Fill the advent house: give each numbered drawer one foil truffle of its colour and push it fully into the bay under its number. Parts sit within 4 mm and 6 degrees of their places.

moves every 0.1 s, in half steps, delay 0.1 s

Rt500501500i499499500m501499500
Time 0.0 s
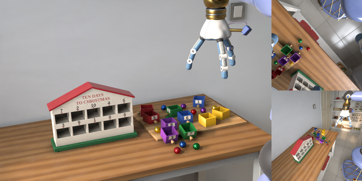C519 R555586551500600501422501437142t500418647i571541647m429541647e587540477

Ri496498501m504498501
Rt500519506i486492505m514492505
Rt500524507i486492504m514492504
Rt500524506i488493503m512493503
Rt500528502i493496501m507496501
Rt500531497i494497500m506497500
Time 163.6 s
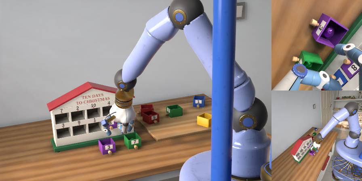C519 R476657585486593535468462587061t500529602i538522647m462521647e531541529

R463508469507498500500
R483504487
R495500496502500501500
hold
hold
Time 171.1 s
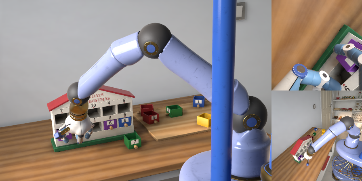C519 R439659580484589544470453583061t500529602i537521647m462522647e510558522

R490498525
R492498524
R494500518
hold
hold
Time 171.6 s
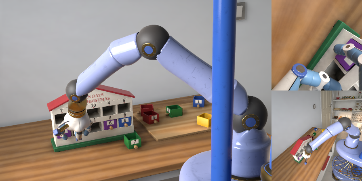C519 R437659585485589544470454583061t500529602i537521647m462522647e509560526

hold
R507494485
R518488471
R546482470500498500500
R576480483500496500500
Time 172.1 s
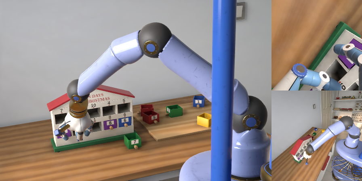C519 R440658581484588544470453583061t500529602i537521647m462522647e510558524

R598482510498494499500
R612488535497494498500
R618490550497494498500
R618490550498494499500
R616490549498494499500
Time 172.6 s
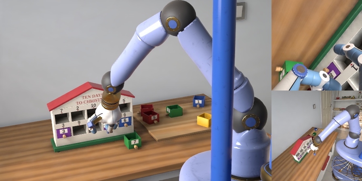C519 R468654587481589542465454582061t500529602i537521647m462522647e526544525

R614490552497496498500
R615492558498494496500
R612492564500494497500
R601494578498494499500
R585496593497492498500
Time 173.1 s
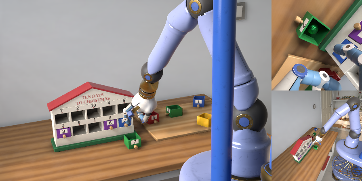C519 R498651602480589540460455580061t500529602i537521647m462522647e545536534

R560500612497492498500
R542504623498492499500
R524508620500494500500
R515510605500496500500
R507516573500496500500
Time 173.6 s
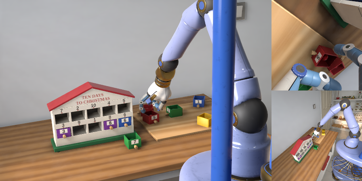C519 R510652632478591536454457578061t500529602i537521647m462522647e555540555

R504520541
R502514517
hold
R502500501
hold
R500502500
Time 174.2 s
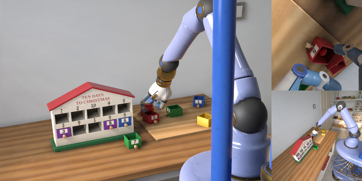C519 R511656640478591536453458577061t500529602i537521647m462522647e556545564

R501512498
R501524498
R501534498
R501536498
R501526498
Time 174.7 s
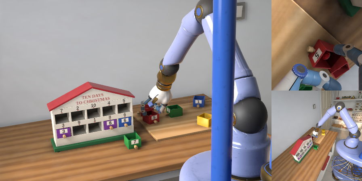C519 R511660640478590536453457577061t500529602i537521647m462522647e555546566

R501516498
R500506500
R500502500
hold
hold
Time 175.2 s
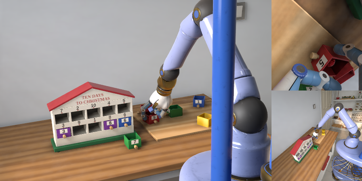C519 R511664639478590536453457577061t500529602i537521647m462522647e554548568

Ri491495500m509495500
hold
Ri491495500m510495500
Ri491495499m510495499
Ri490496499m510495498
Ri490497499
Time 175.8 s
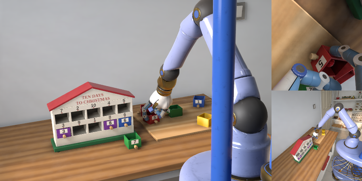C519 R511664639478590536453457577050t500529602i531517647m469517648e554548568

hold
hold
hold
R500484500m510498498
R501464498503498500500
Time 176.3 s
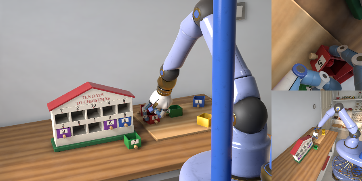C519 R511664639477590536453457577049t500529602i530516648m469516648e554548568

R500442490504500501500
R498430476505502504500
R496434449502504504500
R494444422499506504500
R490452401497508500500
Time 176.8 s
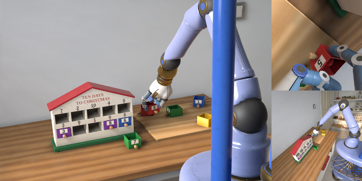C519 R511650634476589539454454576049t500529602i530515648m469516648e557540556

R484456387496510499500
R473460381493510500500
R461468387490512500500
R444484399492512501500
R430498414496512505500
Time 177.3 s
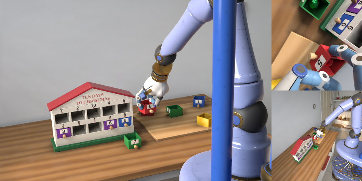C519 R505639605479590538462457582049t500529602i530515648m469515648e560531533

R431508442504510501500
R439510471511508496500
R456506501509504495500
R473502519505502496500
R487500517
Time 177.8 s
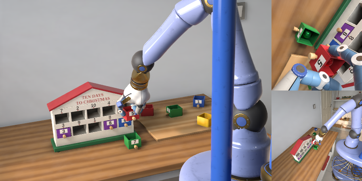C519 R489640593483589543468454583049t500529602i530515648m469515648e553533531

hold
hold
hold
R497500510500502503500
R494500521499504504500
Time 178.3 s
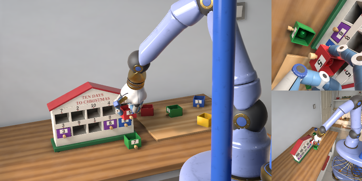C519 R487640595483588544468453583049t500529602i530515648m469515648e551533532

R493500525
R492498524500502500500
R490498523
R490500525
R491500528
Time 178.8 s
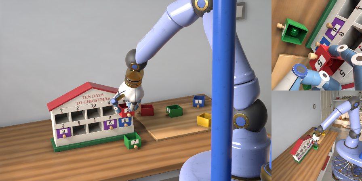C519 R485640601483589543471453584049t500529602i530515648m469515648e548535535

R490498525
R496498515
R499498504502500501500
R500500500
hold
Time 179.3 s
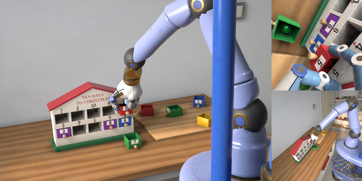C519 R483640606483588544471453583049t500529602i530515648m469515648e546536538

Ri508504500m492504500
Ri510506500m490506500
Ri510506500m490506500
Ri506504499m495504499
Ri500502499m500501499
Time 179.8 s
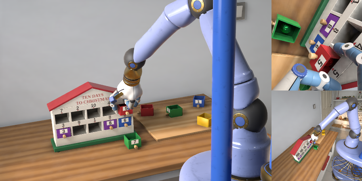C519 R483640606483588544471453583063t500529602i540520648m460521648e546536538

Ri498501499m503500499
Ri497500499
hold
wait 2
R508502476
R521506453
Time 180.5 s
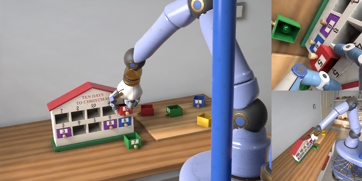C519 R483640606483588544471453583061t500529602i537521647m462521647e546536538

R538518451
R550530465
R550526491
R540512510
R521504519
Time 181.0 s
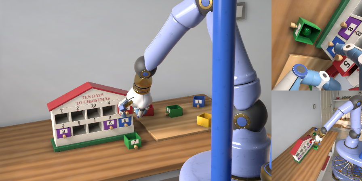C519 R493645597483588544471452583061t500529602i537521647m462521647e551533533

R503500522
R491500528
R488500531
R489498527
R494498518
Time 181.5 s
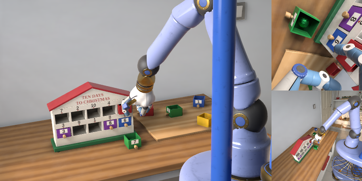C519 R494645603483588544471453583061t500529602i537521647m462521647e550534536

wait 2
R499500502i501502500
Ri501503500
R501498498i501504500
R507494485i502505500
R517490475i502505500
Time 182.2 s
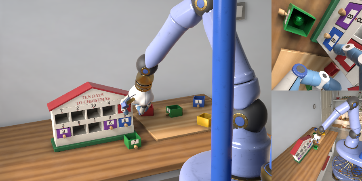C519 R493645605483588544471453583060t500529602i537521646m462521647e549535537

R539486489498506499500i501500500
R561486516496512499500i500498500
R571494555496518499500i499497500
R575498586496520499500
R574502600496520499500
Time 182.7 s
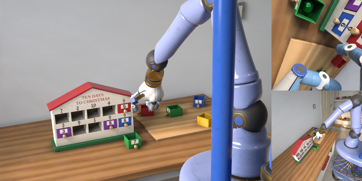C519 R505642608486589544477454586062t500529602i538523647m462521647e556533535

R578502603497520498500
R578504603498520499500
R576508604498522499500
R575512603500522500500
R575514603501520498500
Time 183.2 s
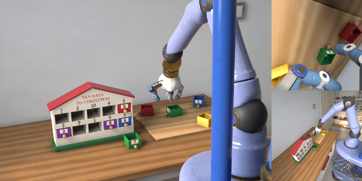C519 R526644635495591542494458591061t500529602i538522647m462521647e556537550

R575516603501520498500
R576520604501522498500e513542575
R575522603501522498500
R573524602501520498500
R568524595504518498500
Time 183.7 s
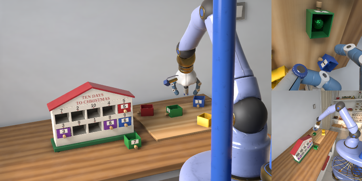C519 R547649662504591541512459590061t500529602i538522647m462521647e559547569

R559524584504516498500
R540524556503512500500
R521526531503506500500
R507516513
R500506503
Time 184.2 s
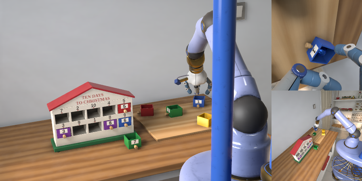C519 R561656681510591540522458588061t500529602i538522647m462521647e562560583

hold
hold
hold
hold
R500512497
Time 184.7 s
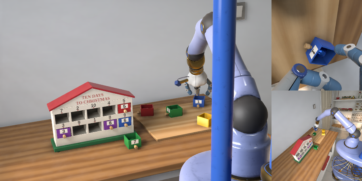C519 R561656681510591541522458588061t500529602i538522647m462521647e562561584

R499524494
R501532496
R501532498
R500526500
R498516499
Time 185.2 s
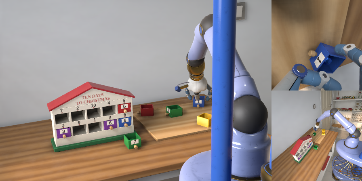C519 R561663680510591541522458588061t500529602i538522647m462521647e561563585

hold
hold
hold
Ri492495500m509496500
Ri492495501
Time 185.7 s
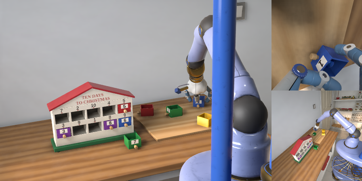C519 R561665680510591541522457588061t500529602i537522647m462521647e561564586

Ri492495500m509495500
Ri492495500m508495500
Ri491495500m508495500
Ri491496499m510496499
hold
hold
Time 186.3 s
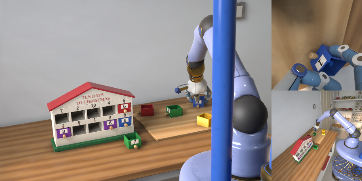C519 R561664680510590541522457588049t500529602i531516648m469516648e561564586

R500502500
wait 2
R500486500
R500466497501500498500
R496446492501500496500
R488438483500498493500
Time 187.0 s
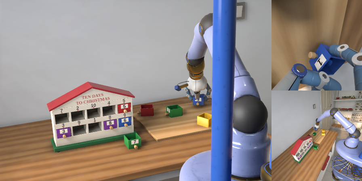C519 R561660680511590542522457587049t500529602i532515648m470515648e561562584

R474452465497494490500
R459472445497492490500
R446486426496490495500
R437494408497488500500
R436498400502486507500
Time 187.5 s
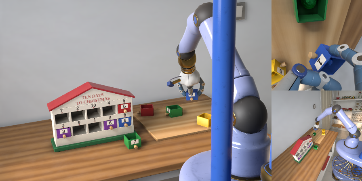C519 R551651666513590542513457589049t500529602i532515648m470515648e555552573

R432502398507486510500
R431500396507486508500
R431500399502486504500
R431498399499486502500
R432498402499486502500
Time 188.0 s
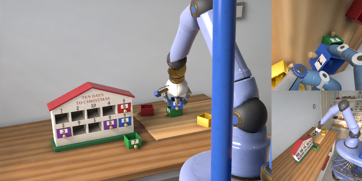C519 R532651639502588547504453588049t500529602i532515648m470515648e550541554

R430498401499486502500
R430498401498486499500
R432498402497488498500
R430498404497488498500
R428498404497486498500
